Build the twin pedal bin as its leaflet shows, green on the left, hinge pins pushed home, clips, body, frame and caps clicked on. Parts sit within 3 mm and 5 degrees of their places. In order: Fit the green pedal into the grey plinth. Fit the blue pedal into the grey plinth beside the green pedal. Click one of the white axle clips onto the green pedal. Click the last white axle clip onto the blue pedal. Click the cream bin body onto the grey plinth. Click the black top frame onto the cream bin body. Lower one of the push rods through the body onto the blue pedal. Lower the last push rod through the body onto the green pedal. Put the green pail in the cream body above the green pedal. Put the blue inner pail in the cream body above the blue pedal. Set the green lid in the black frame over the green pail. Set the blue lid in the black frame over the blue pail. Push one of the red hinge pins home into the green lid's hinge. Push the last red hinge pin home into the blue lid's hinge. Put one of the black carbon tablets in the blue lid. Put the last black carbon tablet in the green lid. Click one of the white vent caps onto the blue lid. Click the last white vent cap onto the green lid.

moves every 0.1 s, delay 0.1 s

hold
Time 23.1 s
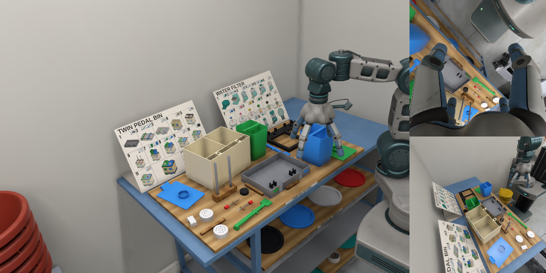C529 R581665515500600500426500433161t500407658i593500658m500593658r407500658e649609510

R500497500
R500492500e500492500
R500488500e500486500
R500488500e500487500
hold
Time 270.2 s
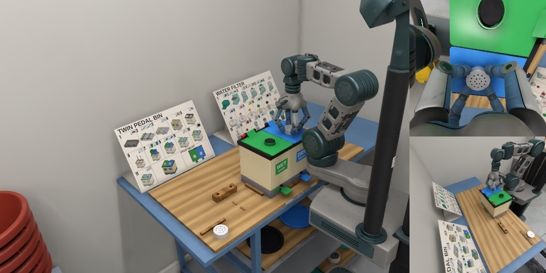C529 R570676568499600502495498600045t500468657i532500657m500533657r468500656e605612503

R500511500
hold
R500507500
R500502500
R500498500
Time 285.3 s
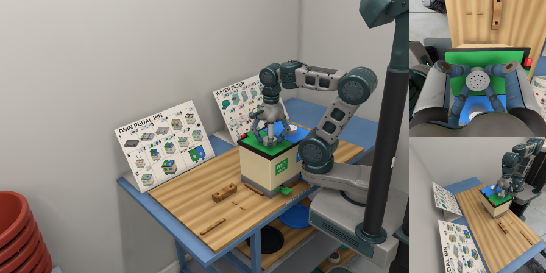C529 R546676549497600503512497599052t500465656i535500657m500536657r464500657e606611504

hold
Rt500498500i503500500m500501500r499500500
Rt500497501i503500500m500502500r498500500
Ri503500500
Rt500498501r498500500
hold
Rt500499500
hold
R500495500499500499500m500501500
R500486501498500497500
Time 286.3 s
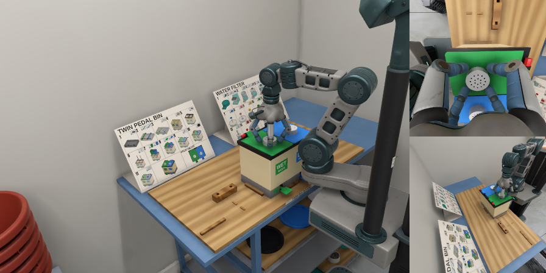C529 R546676549497600503512498599059t500461657i539500657m500539657r461500657e606610504

R500476501497500497500
R500467500
R501461500
R500459500
R500462500
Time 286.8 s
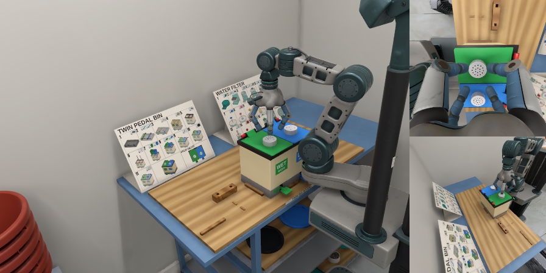C529 R546658549499600500512500599060t500461657i539500657m500540657r461500657e603609506

R500468500
R500478500
R500490500
hold
hold
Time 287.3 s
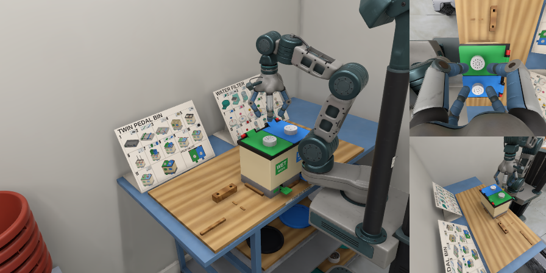C529 R546649549500600500512500599060t500461657i539500657m500540657r461500657e601608508

hold
hold
hold
hold
hold
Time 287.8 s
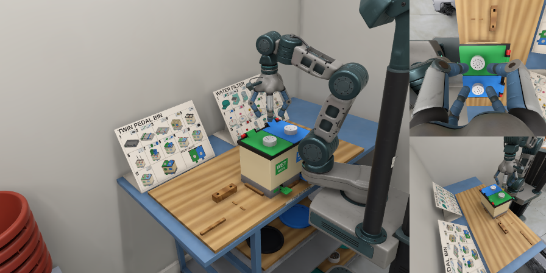C529 R546649549500600500512500599060t500461657i539500657m500540657r461500657e601608508

hold
hold
hold
hold
hold
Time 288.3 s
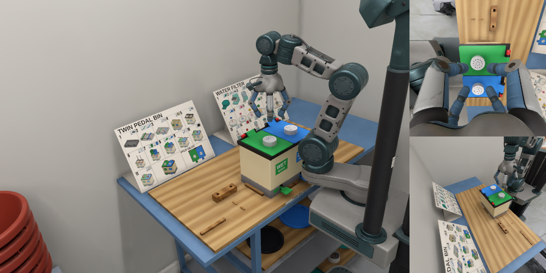C529 R546649549500600500512500599060t500461657i539500657m500540657r461500657e601608508

done
